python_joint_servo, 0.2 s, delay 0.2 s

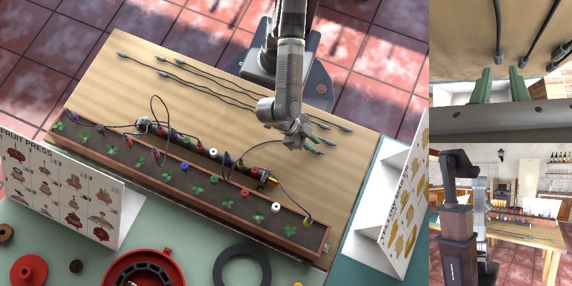R joints -17 22 91 49 64 83, 456 235 43, -3 70 -71, -100 -4 0, 24. Torso joints 217. Base. Camera 1107 189 1519, -34 -16 -92, -36 93 -3
arm.servo_j([-0.295, 0.383, 1.590, 0.863, 1.111, 1.451])
arm.gripper.move(0.024)
torso.move(0.217)
base.move(0.000, 0.000, 0.000)

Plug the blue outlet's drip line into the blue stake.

arm.servo_j([-0.308, 0.407, 1.636, 0.905, 1.016, 1.434])
